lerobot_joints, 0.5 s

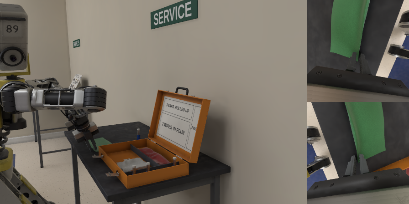R joints 91 32 -112 128 -127 67 15, 363 -57 20, 34 17 -92, 94 0 35, 12. L joints 89 54 -112 135 -128 63 -1, 362 144 20, 34 -17 -93, -94 0 -34, 12. Torso joints 355. Base. Camera 64 -1391 450, 42 89 -16, 90 -43 -3
{"right_j1.pos": 90.6, "right_j2.pos": 32.4, "right_j3.pos": -112.4, "right_j4.pos": 128.5, "right_j5.pos": -127.0, "right_j6.pos": 66.9, "right_j7.pos": 14.5, "right_grip.pos": 11, "left_j1.pos": 88.9, "left_j2.pos": 53.6, "left_j3.pos": -112.2, "left_j4.pos": 134.6, "left_j5.pos": -127.9, "left_j6.pos": 63.3, "left_j7.pos": -0.7, "left_grip.pos": 11, "t1.pos": 354.8, "forward.pos": 0.0, "left.pos": 0.0, "turn_left.pos": 0.0}

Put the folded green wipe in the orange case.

{"right_j1.pos": 93.6, "right_j2.pos": 33.5, "right_j3.pos": -108.8, "right_j4.pos": 128.4, "right_j5.pos": -111.9, "right_j6.pos": 66.6, "right_j7.pos": 8.8, "right_grip.pos": 11, "left_j1.pos": 94.1, "left_j2.pos": 54.0, "left_j3.pos": -111.6, "left_j4.pos": 134.7, "left_j5.pos": -112.4, "left_j6.pos": 64.1, "left_j7.pos": -5.5, "left_grip.pos": 11, "t1.pos": 354.8, "forward.pos": 0.2, "left.pos": 0.0, "turn_left.pos": 0.0}
